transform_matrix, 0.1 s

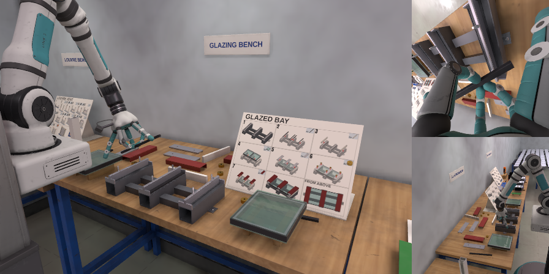R 433 7 141, 0 -43 -90, 96 24 -11, 11, tips 0 -13 132, 114 -38 128, 8 12 132, -8 12 132, -107 -35 134. Base. Camera -314 -810 512, 80 52 -30, 54 -84 -2
matrix: -0.263 0.965 -0.001 0.433 0.871 0.237 -0.431 0.007 -0.415 -0.115 -0.902 0.141; gripper: 0.011; thumb: 0.000 -0.013 0.132; index: 0.114 -0.038 0.128; middle: 0.008 0.012 0.132; ring: -0.008 0.012 0.132; little: -0.107 -0.035 0.134
base: 0.000 0.000 0.000

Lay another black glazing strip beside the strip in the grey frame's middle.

matrix: -0.618 0.786 -0.010 0.407 0.679 0.528 -0.510 -0.027 -0.396 -0.322 -0.860 0.141; gripper: 0.000; thumb: 0.000 -0.009 0.129; middle: 0.007 0.009 0.131; ring: -0.006 0.007 0.130; little: -0.110 -0.036 0.132
